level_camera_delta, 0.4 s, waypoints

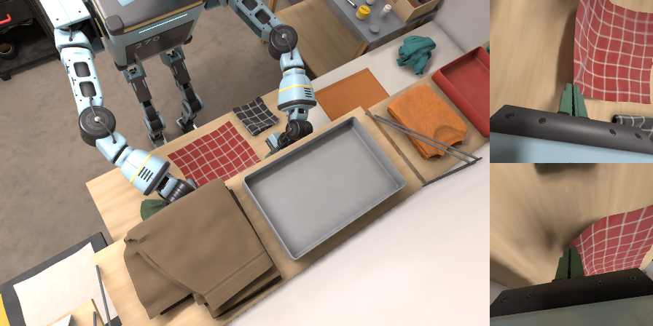R -33 1149 293, 28 94 19, -53 -1 85, 2. L 202 1145 442, -41 88 -24, -53 -1 85, 2. Base. Camera 1988, 10 93 35, 99 -10 0

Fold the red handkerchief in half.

R498495503498500500499 L498496504498499499498 B500500500
